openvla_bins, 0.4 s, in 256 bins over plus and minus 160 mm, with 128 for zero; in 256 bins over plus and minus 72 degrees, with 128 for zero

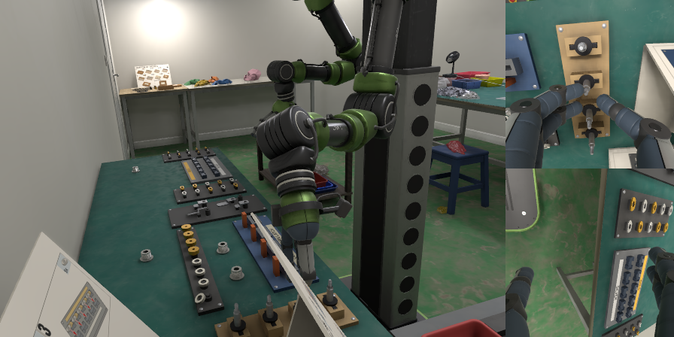R 70 -102 1334, -37 93 8, -81 -27 -52, 126, tips 0 -75 146, 12 74 147, -12 74 147. L 77 178 613, 6 95 32, 13 31 -94, 15, tips 0 17 146, 12 -15 146, -12 -15 146. Base. Camera 450, -6 -95 -31

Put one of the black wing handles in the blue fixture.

128 128 128 128 128 128 255 128 128 128 128 128 128 128 128 128 130 141 133 129 130 128 29 128 128 128 128 128 128 128 128 128 128 128 128
